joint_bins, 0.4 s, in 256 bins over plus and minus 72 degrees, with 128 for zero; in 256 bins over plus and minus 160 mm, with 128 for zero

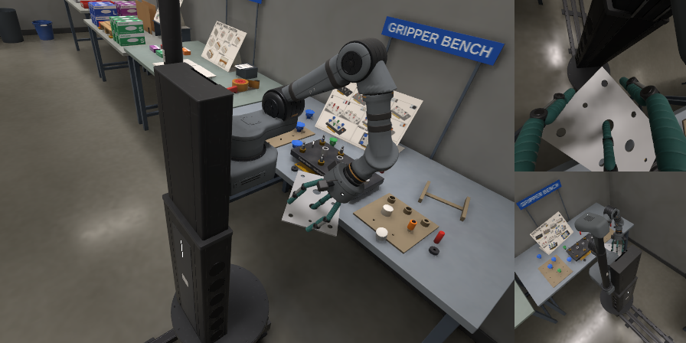R joints -2 86 41 117 -34 60 -120, 169 -205 97, -29 42 -86, -51 70 51, 100. Torso joints 784. Base. Camera -408 -629 748, 53 61 -59, 79 -60 8

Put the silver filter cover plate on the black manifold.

127 122 115 131 128 141 122 181 128 128 128 128
